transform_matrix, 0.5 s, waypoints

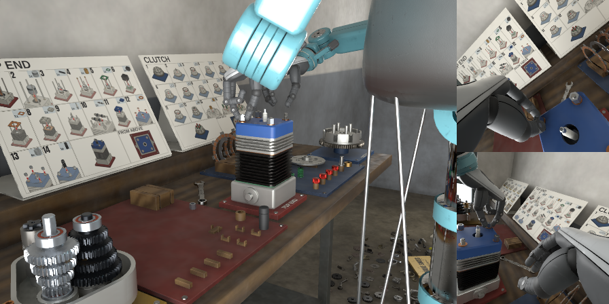R 515 -30 210, -32 39 -86, 52 84 19, 21, tips 15 29 125, 21 65 125, 4 65 125. L 430 155 203, 0 0 -100, -86 -51 0, 0, tips 16 -37 124, 17 -59 125, 6 -44 71. Base. Camera -312 704 340, 80 -55 -23, -57 -82 -1
right matrix: -0.793 0.515 -0.324 0.515 0.383 0.837 0.391 -0.030 0.473 0.186 -0.861 0.210; gripper: 0.021; thumb: 0.015 0.029 0.125; index: 0.021 0.065 0.125; middle: 0.004 0.065 0.125
left matrix: 0.509 -0.860 -0.001 0.430 -0.860 -0.509 0.002 0.155 -0.002 0.000 -1.000 0.203; gripper: 0.000; thumb: 0.016 -0.037 0.124; index: 0.017 -0.059 0.125; middle: 0.006 -0.044 0.071
base: 0.000 0.000 0.000

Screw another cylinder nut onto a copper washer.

right matrix: -0.794 0.515 -0.324 0.515 0.384 0.837 0.391 -0.030 0.472 0.186 -0.862 0.211; thumb: 0.016 0.029 0.124
left matrix: -0.495 -0.869 0.004 0.430 -0.869 0.495 0.000 0.156 -0.002 -0.004 -1.000 0.202; thumb: 0.017 -0.051 0.119; index: 0.019 -0.045 0.120; middle: 0.006 -0.044 0.066
